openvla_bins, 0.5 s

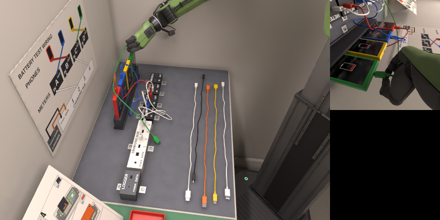R -158 -258 1132, -83 25 50, -19 71 -68, 0, tips 17 40 105, 20 49 107, 7 45 62, -10 43 56. Base. Camera 824, 0 -69 -73

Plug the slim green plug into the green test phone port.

128 128 128 128 128 128 0 127 122 132 126 136 132 128 127 131 129 127 131 128 128 128
